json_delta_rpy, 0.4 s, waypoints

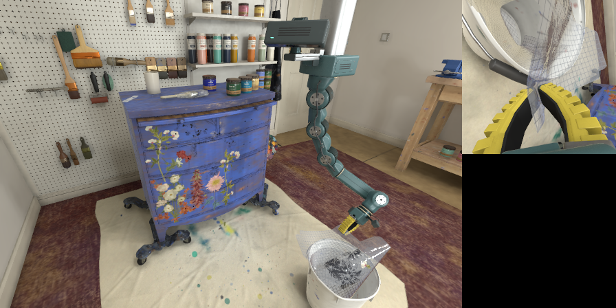R 40 311 299, 70 -13 -70, 69 -13 71, 3. Base. Camera 880 661 1119, -45 -76 -47, -86 51 1

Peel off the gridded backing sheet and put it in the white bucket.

{"arm": {"position": {"x": 3.7, "y": 4.5, "z": 17.6}, "rotation": {"roll": -2.1, "pitch": 1.2, "yaw": 3.9}, "grip": 0.02}, "base": {"forward": -0.1, "left": 0.0, "turn_left": 0.0}}
